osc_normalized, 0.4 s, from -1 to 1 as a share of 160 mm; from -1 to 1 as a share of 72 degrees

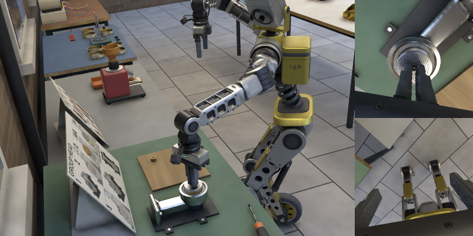R 341 9 1131, 0 0 -100, 0 -100 0, 110. L 213 734 949, 0 0 -100, 89 -45 0, 7. Base. Camera -104 1718 1709, 29 -84 -46, -95 -28 -10

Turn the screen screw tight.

[0.000, 0.000, 0.000, 0.000, 0.000, 0.000, -1.00, -0.002, 0.000, 0.000, 0.000, 0.001, -0.002, 0.45, 0.000, 0.000, 0.000]
